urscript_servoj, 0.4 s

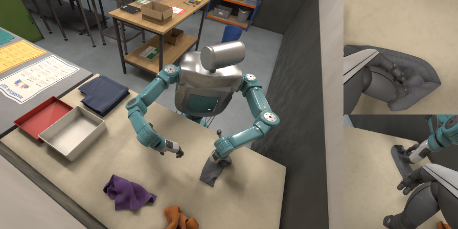R joints 90 36 -49 77 101 -97 -53, 580 -189 917, 0 0 -100, -7 100 0, 59, tips 15 10 124, 21 84 125, 4 84 125. L joints 108 11 -92 72 92 -102 -2, 530 106 852, -36 68 -64, -29 57 77, 1, tips 16 -41 123, 21 -57 125, 4 -57 124. Torso joints 156. Base. Camera 928 -207 1684, -62 0 -79, -9 99 7
servoj([1.5698, 0.6268, -0.8537, 1.3420, 1.7569, -1.6852, -0.9333]) # right
rq_move(98) # right
set_thumb([0.015, 0.010, 0.124]) # right
set_index([0.021, 0.084, 0.125]) # right
set_middle([0.004, 0.084, 0.125]) # right
servoj([1.8817, 0.1890, -1.5977, 1.2492, 1.6022, -1.7873, -0.0336]) # left
rq_move(251) # left
set_thumb([0.016, -0.041, 0.123]) # left
set_index([0.021, -0.057, 0.125]) # left
set_middle([0.004, -0.057, 0.124]) # left
set_torso([0.156])
set_base([0.000, 0.000, 0.0000])

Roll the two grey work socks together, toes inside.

rq_move(97) # right
set_index([0.021, 0.083, 0.125]) # right
servoj([1.8685, 0.1203, -1.6262, 1.1517, 1.5933, -1.8200, -0.0523]) # left
rq_move(255) # left
set_thumb([0.017, -0.055, 0.118]) # left
set_index([0.020, -0.047, 0.121]) # left
set_middle([0.004, -0.053, 0.122]) # left
set_base([0.000, 0.000, -0.0005])
